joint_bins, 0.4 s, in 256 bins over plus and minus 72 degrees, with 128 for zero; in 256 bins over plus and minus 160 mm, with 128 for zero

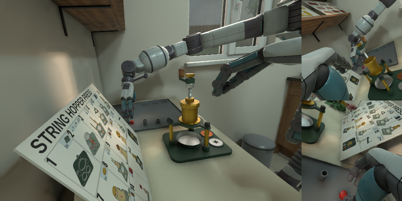R joints 99 39 -99 59 129 -58 -74, 846 -249 66, 0 1 -100, 20 98 1, 33, tips 22 31 153, 34 85 154, 9 84 154. L joints -19 110 14 133 44 2 41, 536 192 235, 26 -36 -90, -51 73 -44, 119, tips 21 14 152, 30 -130 154, 6 -130 154. Torso joints 515. Base. Camera 742 435 344, -1 -95 -30, -100 4 -7

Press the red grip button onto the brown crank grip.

125 125 130 122 129 126 121 70 128 128 128 128 128 128 128 128 128 128 128 128 128 128 128 128 255 128 128 128 128 128 128 128 128 128 128 128 128 128
